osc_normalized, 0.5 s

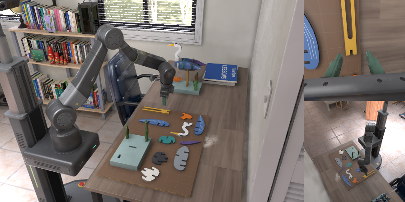R 441 471 106, -11 22 -97, -4 97 23, 52. Base. Camera 835 -877 952, -29 81 -52, 95 32 -3

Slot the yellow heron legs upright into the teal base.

[0.025, 0.046, -0.224, -0.340, 0.300, -0.012, 0.06, 0.000, 0.000, 0.000]
